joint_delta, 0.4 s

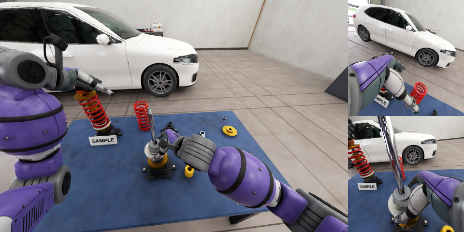R joints 73 21 -66 120 23 -70 89, 439 129 874, -7 62 -78, 100 10 -1, 58, tips 15 -4 124, 15 94 125, 6 45 62, -10 43 55. L joints 61 32 17 128 27 -107 71, 528 342 1070, 58 -40 -70, -57 -82 0, 96, tips 15 12 123, 21 -106 124, 4 -106 125, -13 -107 122. Torso joints 378. Base. Camera 186 15 1266, 75 14 -65, 18 -98 0

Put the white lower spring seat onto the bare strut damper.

R450509472447444582495485t500515501i501487501m500500500r500500500 L501500500499500500500500t500500500r500500500 B500500500
